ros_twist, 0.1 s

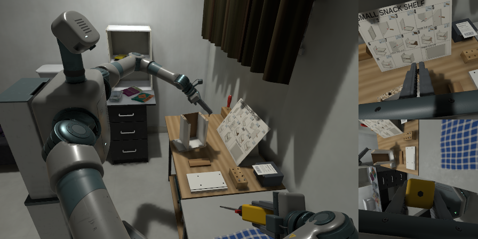R 568 -407 395, 0 72 -69, -14 -69 -71, 42. L 679 406 278, 69 -9 -71, -12 -99 1, 6. Base. Camera 272 -763 909, 16 85 -50, 99 -16 4

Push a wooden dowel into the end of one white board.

right_twist: {linear: {x: 0.000, y: 0.000, z: 0.000}, angular: {x: 0.00, y: 0.00, z: 0.00}}
right_gripper: {position: 0.032}
left_twist: {linear: {x: -0.058, y: 0.239, z: -0.013}, angular: {x: -0.01, y: 0.05, z: 0.76}}
left_gripper: {position: 0.000}
cmd_vel: {linear: {x: 0.000, y: 0.000}, angular: {z: 0.00}}
